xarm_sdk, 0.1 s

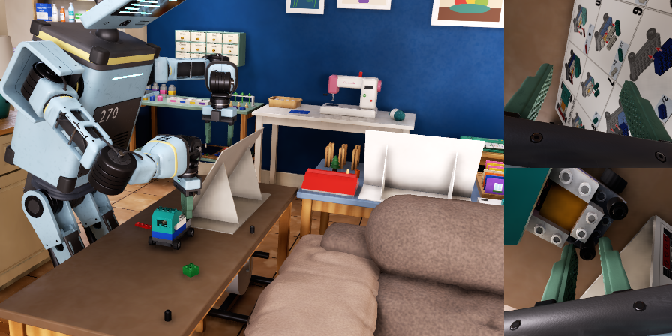R 366 -46 73, 0 0 -100, -72 70 0, 23. L 350 250 237, 0 0 -100, 100 1 0, 70. Base. Camera 1010 -1412 655, -29 92 -28, 95 32 4
right.set_servo_cartesian([366.2, -46.1, 73.4, -179.8, 0.2, -134.2])
right.set_gripper_position(180)
left.set_servo_cartesian([350.4, 250.3, 237.2, -179.8, 0.2, 90.6])
left.set_gripper_position(543)
base.move(0.0, 0.0, 0.0)

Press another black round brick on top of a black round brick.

right.set_servo_cartesian([367.8, -48.9, 103.6, -179.8, 0.3, -135.5])
left.set_servo_cartesian([350.3, 250.3, 237.2, -179.8, 0.2, 90.6])
base.move(-0.2, -0.2, 0.0)
